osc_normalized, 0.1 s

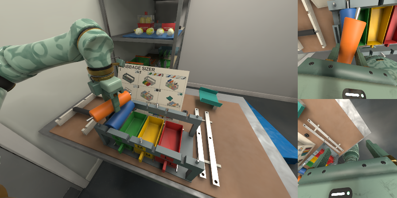R 453 -331 313, 0 0 -100, -50 -87 0, 110. L 412 242 207, 1 1 -100, -35 -93 -1, 45. Base. Head 18 39. Camera 193 27 460, 74 24 -63, 31 -95 0

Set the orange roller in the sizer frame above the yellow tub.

[0.000, 0.000, 0.000, 0.000, 0.000, 0.000, -1.00, 0.023, -0.141, -0.014, 0.000, -0.001, 0.130, 0.37, 0.000, 0.000, 0.000, 0.000, 0.000]
